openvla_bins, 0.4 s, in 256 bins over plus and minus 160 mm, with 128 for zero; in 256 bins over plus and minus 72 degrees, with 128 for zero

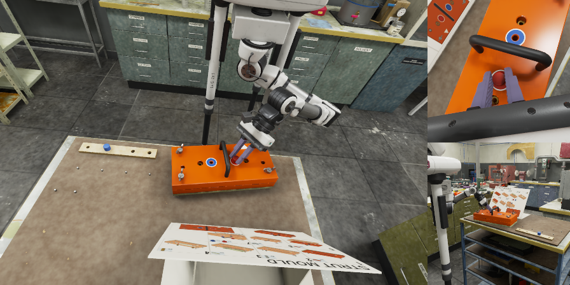R 74 49 688, -56 76 31, -61 -64 47, 20. Base. Camera 649, 10 -64 -76

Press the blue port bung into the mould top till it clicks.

128 126 125 128 128 128 81 128 128 128
